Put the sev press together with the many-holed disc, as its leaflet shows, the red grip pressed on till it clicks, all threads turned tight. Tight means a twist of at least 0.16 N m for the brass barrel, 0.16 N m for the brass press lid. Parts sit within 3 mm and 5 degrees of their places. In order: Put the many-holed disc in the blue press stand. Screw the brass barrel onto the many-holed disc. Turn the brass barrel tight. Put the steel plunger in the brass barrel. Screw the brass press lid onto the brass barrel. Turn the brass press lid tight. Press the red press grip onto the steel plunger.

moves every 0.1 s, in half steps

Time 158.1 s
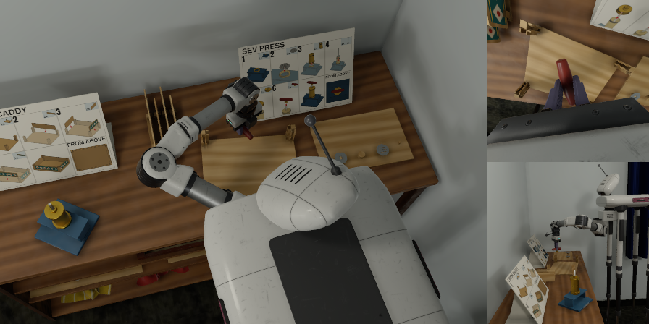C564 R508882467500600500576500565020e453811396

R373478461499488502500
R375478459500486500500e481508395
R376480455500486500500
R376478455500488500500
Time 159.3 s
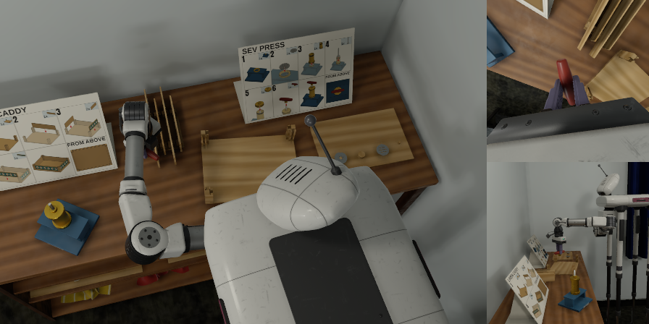C564 R433870436501600500557500582020e451814348

R380484435502486501500
R381484433502486501500
R381486431500488500500
R382488429499488502500
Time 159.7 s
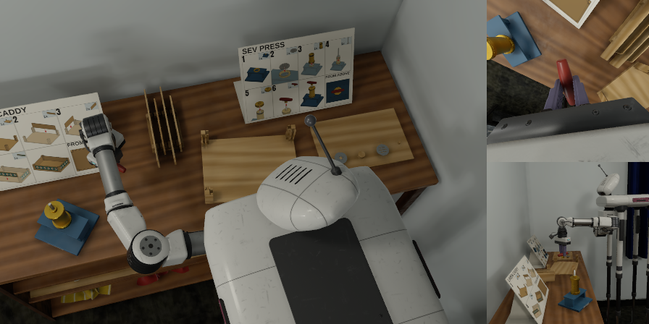C564 R409866423501600500550499587020e452815344

R383490428499488502500e499498504
R383490428500488503500
R386492427500488503500
R395498429499488502500
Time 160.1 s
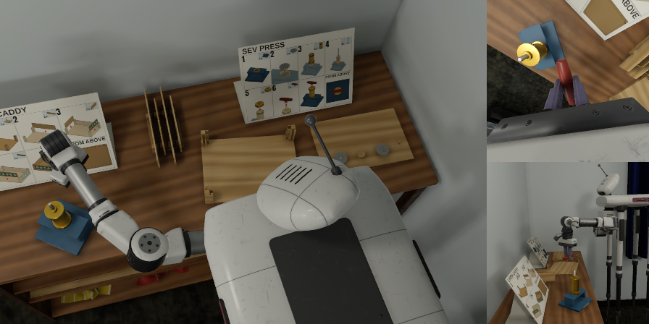C564 R389864409500600500543500590020e451816346

R413504439500490500500
R431510455500494500500
R455514470499496502500
R476514485
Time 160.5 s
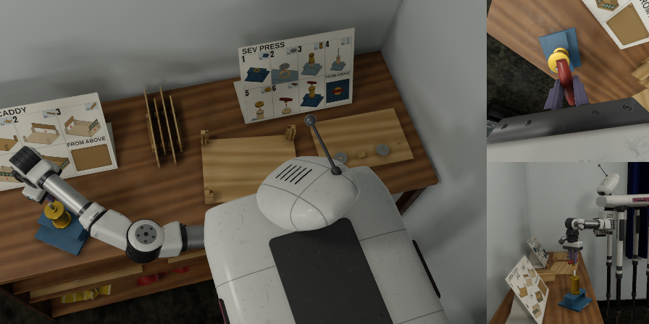C564 R373865397501600500538499593020e449819352

hold
R497504500
hold
R499500502
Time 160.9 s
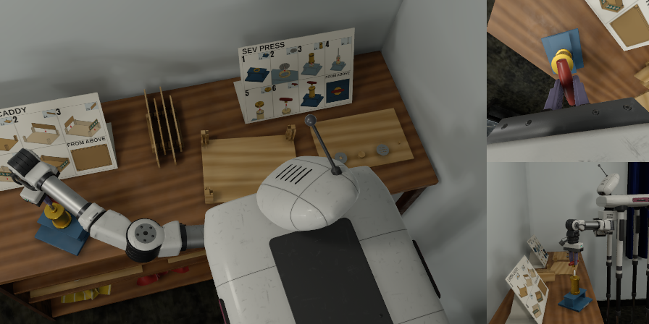C564 R371867396500600500537500593020e448820352

hold
hold
hold
R493502496500498500500
R486508491
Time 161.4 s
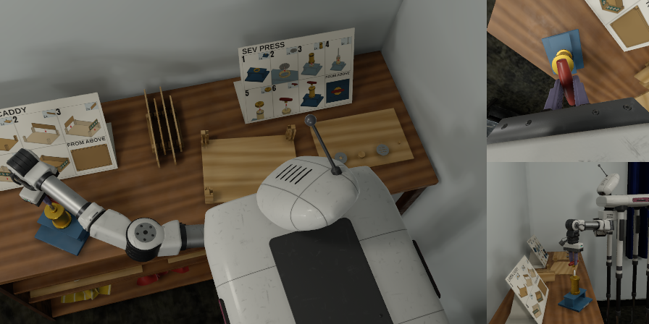C564 R370867396500600500536500593020e448820353

R483516489
R486520491
R491522495502498501500
R496522499
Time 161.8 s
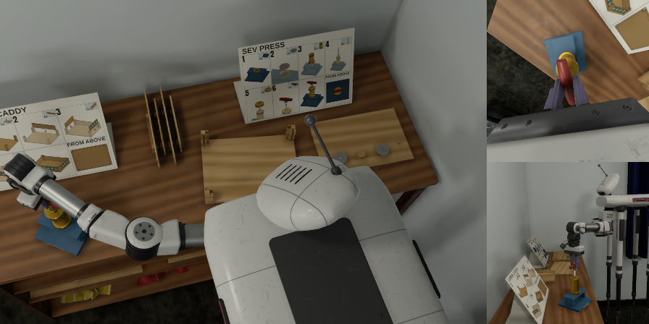C564 R368871394500600500536500593020e448822354

R500520500
R502516501
R500510500
hold
hold
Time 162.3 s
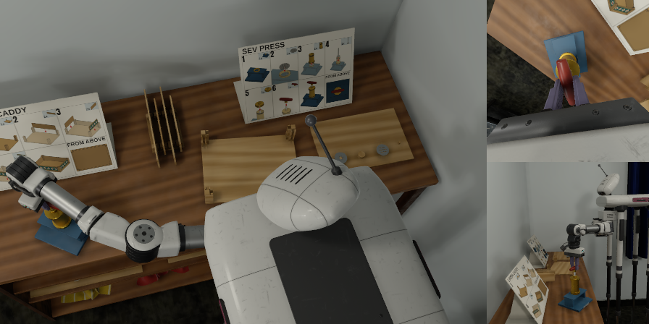C564 R367874394500600500535500594020e447823353

hold
R500508503
R500512503
R500518503
R500522503
R499526502
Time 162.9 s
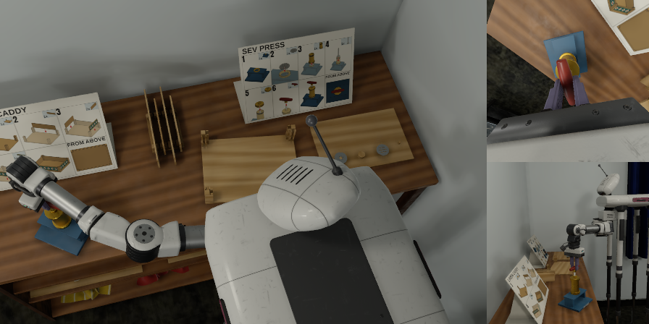C564 R367874394499600500535500594020e447824353

R500530500
hold
hold
hold
R499520502
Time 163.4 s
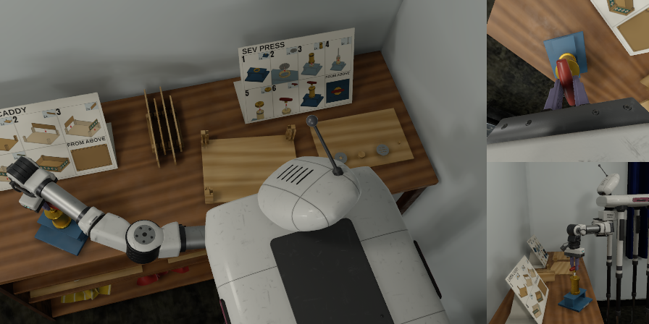C564 R367874394499600500535500594020e447824353

R500512500
R500494500
R502476501
R502458501
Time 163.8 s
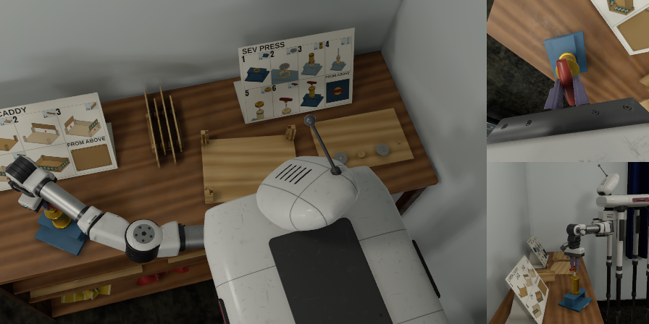C564 R367873394500600500535500594020e448823353

R502450501
R500460500
R500474500
R500486500
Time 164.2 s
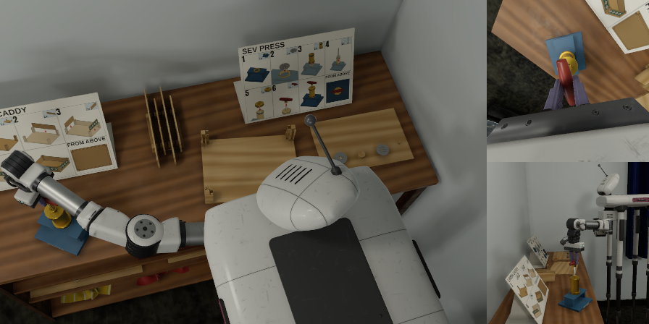C564 R367865394500600500535500594020e448820355

hold
hold
hold
R500510500
R500522500
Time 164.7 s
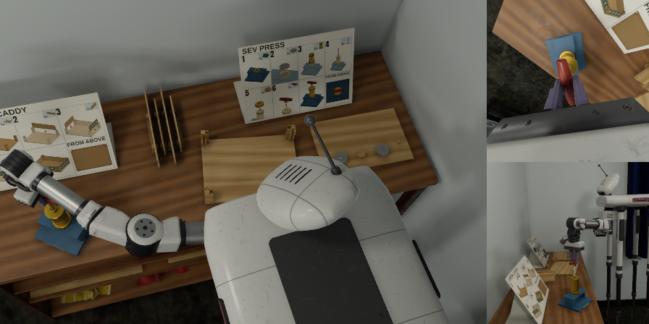C564 R367865394500600500535500594020e448819356

R500538500
R500542500
R502536501
R502522501
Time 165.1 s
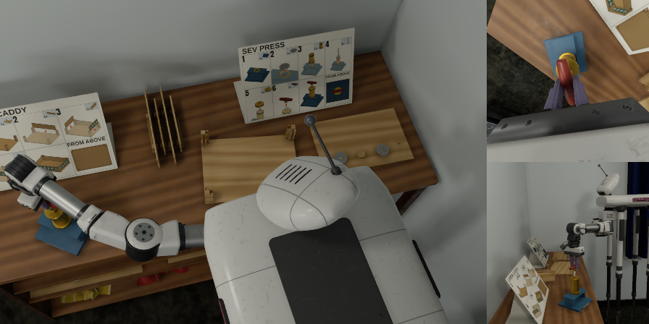C564 R367873394500600500535500593020e447823354

R500510500
hold
R500500500
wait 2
R500502500500500500520
hold
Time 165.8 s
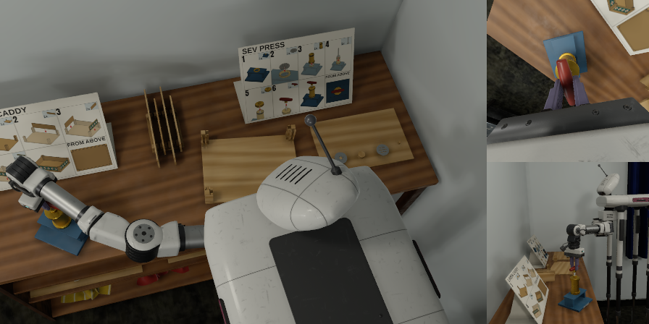C564 R367874394500600500535500594020e447824353

hold
hold
hold
hold
R500494500
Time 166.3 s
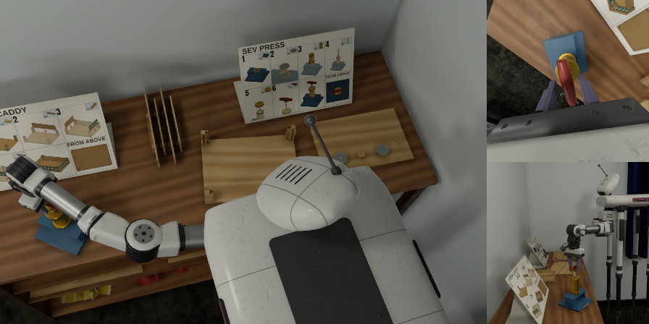C564 R367874394500600500535500594040e447824353

R500482500
R503460500
R506436500
R521420497
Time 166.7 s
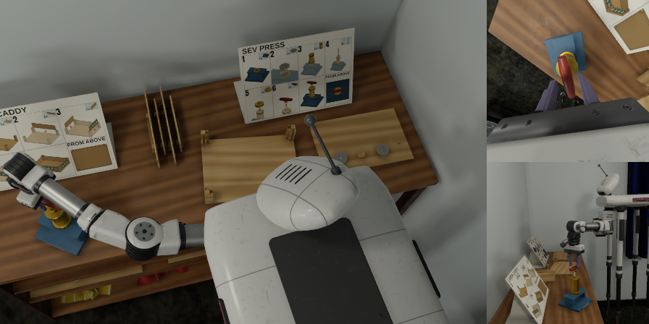C564 R368867394500600500535500594040e448820354

R545414493
R564428489
R573450488
R563476490
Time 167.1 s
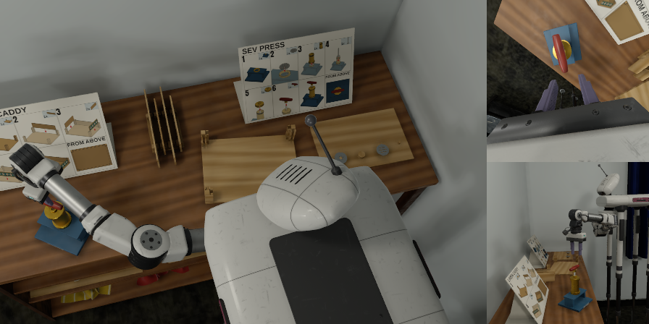C564 R379853393499600500535500594040e453812344

R545492493
R524498497
hold
R503500500
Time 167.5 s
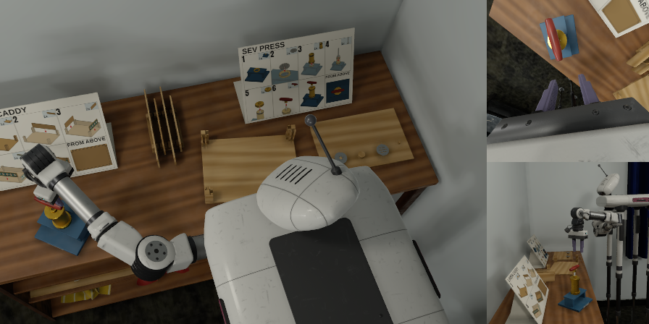C564 R385852392499600500535500594040e456810339

hold
hold
hold
hold
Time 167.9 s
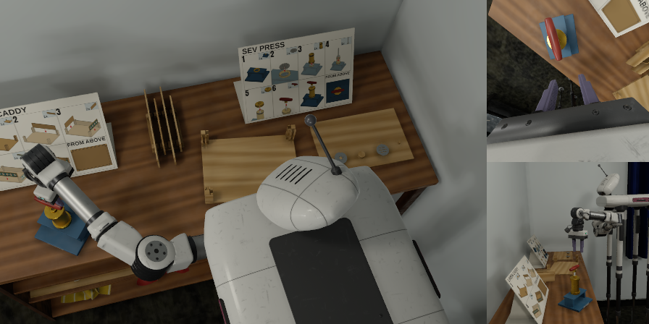C564 R385851392500600500535500594040e456810339

hold
hold
hold
hold
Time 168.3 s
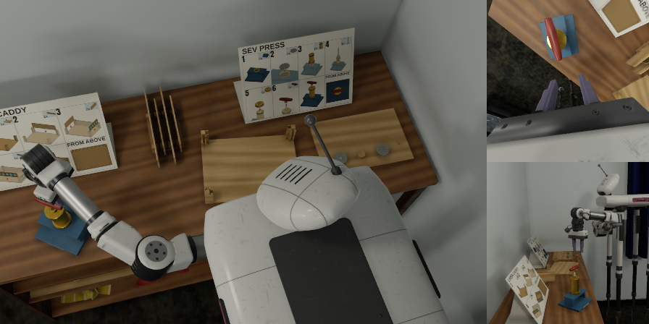C564 R385852392500600500535500594040e456810339

done
